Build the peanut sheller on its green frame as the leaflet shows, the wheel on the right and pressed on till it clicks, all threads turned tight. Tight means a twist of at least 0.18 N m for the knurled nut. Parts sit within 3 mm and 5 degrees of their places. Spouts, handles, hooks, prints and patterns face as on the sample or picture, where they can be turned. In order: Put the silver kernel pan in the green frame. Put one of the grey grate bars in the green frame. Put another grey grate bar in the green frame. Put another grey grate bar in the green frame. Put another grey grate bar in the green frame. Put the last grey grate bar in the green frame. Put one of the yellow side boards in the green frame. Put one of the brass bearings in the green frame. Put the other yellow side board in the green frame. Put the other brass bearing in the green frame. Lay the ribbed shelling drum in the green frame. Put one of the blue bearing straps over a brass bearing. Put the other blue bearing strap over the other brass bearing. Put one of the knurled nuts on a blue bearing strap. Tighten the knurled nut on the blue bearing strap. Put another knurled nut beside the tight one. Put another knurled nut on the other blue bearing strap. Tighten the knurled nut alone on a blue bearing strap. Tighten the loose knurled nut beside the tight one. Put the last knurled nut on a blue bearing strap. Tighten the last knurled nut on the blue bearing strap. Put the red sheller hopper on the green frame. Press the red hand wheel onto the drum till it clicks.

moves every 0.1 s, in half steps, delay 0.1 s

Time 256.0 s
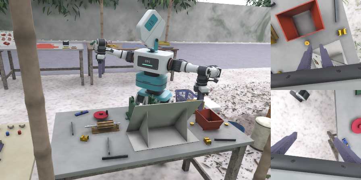C522 R438627638500600500498500400128e418584706 L620646539509600501505500400025e655597599

L581532448499500491500
L576536444499500493500e486492488
L571538440499500493500
L569538435499500493500
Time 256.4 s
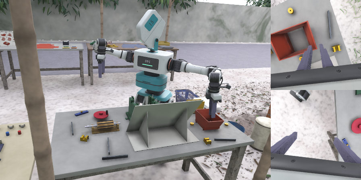C522 R438627638500600500498500400128e418584706 L639653528515599502505501400025e653597597

L565540433499500493500
L560540436499500493500
L544544449498502495500
L527548464496502494500
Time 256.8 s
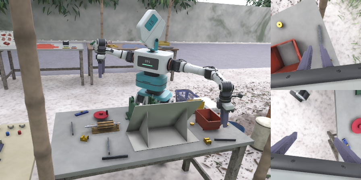C522 R438627638500600500498500400128e418584706 L654661515519598503506502400025e643597588

L512542481497500497500
L501530492
L497514497
L498504499
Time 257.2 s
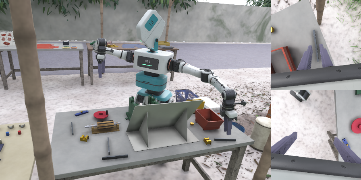C522 R438627638500600500498500400128e418584706 L658670510521598502505501400025e636600584

hold
hold
hold
hold
L499514502
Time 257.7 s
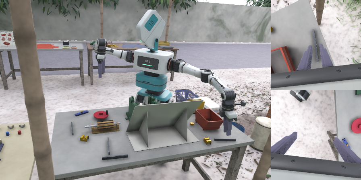C522 R438627638500600500498500400128e418584706 L658670510521598501505500400025e637600584

L499530504
L501544503
L501548503
L500540500
